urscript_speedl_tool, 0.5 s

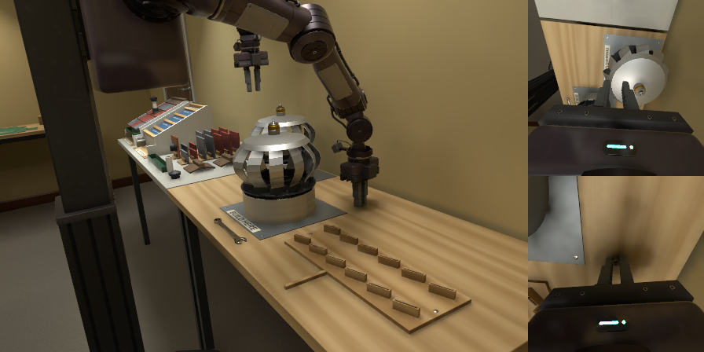R 239 407 1029, 0 100 0, 79 0 62, 12. L -45 95 1395, 0 100 -1, 89 0 46, 22. Base. Camera 1183, -2 29 96, 100 8 0

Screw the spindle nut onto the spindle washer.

speedl(in_tool([0.041, -0.053, -0.191, 0.00, 0.00, 0.00]), a=5) # right
rq_move(255) # right
speedl(in_tool([-0.001, 0.000, 0.000, 0.00, 0.00, 0.00]), a=5) # left
rq_move(205) # left
set_base([0.000, 0.000, 0.000])
